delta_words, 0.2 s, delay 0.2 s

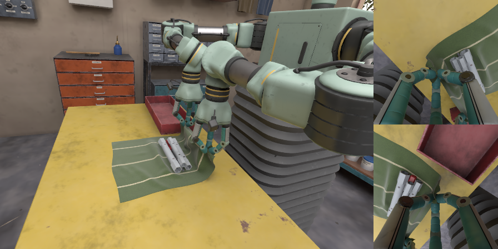R 25 300 654, 0 100 0, 93 0 36, 1, tips 0 -10 144, 7 4 143, -7 3 142. L 87 298 485, 0 100 0, -94 0 -35, 2, tips 0 11 143, 7 -4 142, -8 -4 142. Base. Camera 373, 4 42 91, 100 -8 0

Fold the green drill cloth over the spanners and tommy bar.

R left 83 down 2 near 30 tipaway 0 close 1t500510495i488493493m512494492 L left 77 down 4 near 28 tipaway 0 close 2t500491495i489506493m513506492 B500500500
